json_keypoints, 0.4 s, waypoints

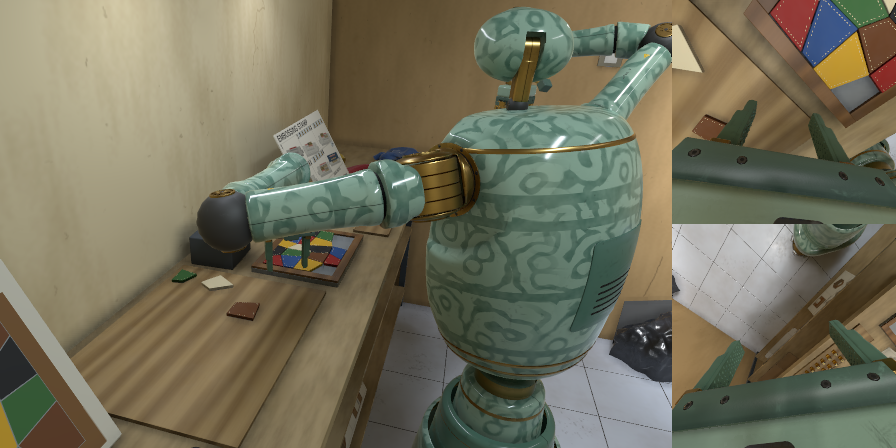R 307 -363 311, 0 0 -100, 0 100 0, 110. L 409 283 66, 1 0 -100, -38 -92 0, 68. Base. Camera -384 827 585, 69 -60 -40, -64 -77 4
{"right": {"points": [307.2, -362.7, 430.6, 307.2, -427.5, 310.5, 307.1, -297.5, 310.7]}, "left": {"points": [407.9, 283.4, 185.9, 392.1, 242.7, 65.8, 425.8, 323.6, 65.9]}, "base": [0.0, 0.0, 0.000]}

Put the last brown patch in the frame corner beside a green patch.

{"right": {"points": [307.1, -362.6, 430.6, 307.2, -427.5, 310.6, 307.1, -297.5, 310.6]}, "left": {"points": [371.3, 368.1, 181.0, 386.2, 326.9, 61.0, 356.6, 409.4, 61.1]}, "base": [0.0, -0.1, 0.000]}
